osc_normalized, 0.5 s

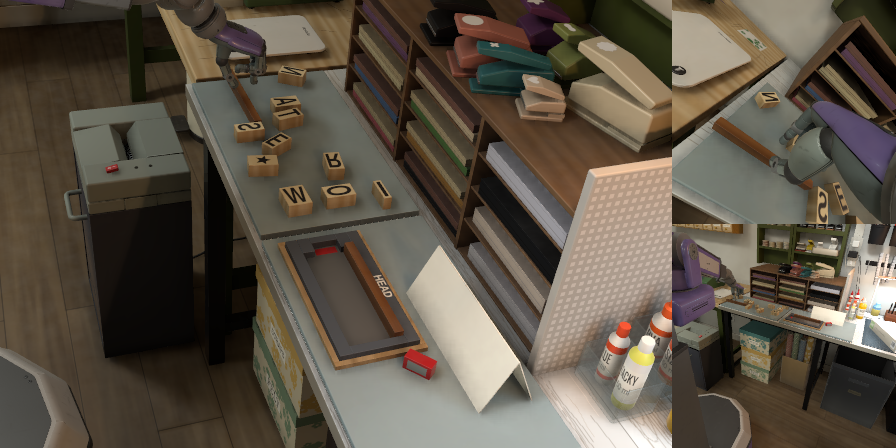R 694 92 812, 7 -1 -100, 99 -14 7, 7, tips 15 29 122, 15 66 123, 6 36 87, -9 31 78, -18 32 70. Base. Camera 75 -1214 1613, 43 66 -61, 87 -49 8

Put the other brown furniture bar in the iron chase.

[-0.011, 0.005, -0.149, -0.005, -0.005, 0.000, 0.86, 0.000, 0.000, 0.000, 0.000, 0.000, 0.000, 0.000, 0.000, 0.000, 0.000, 0.000, 0.000, 0.000, 0.000, 0.000, 0.000, 0.000, 0.000]
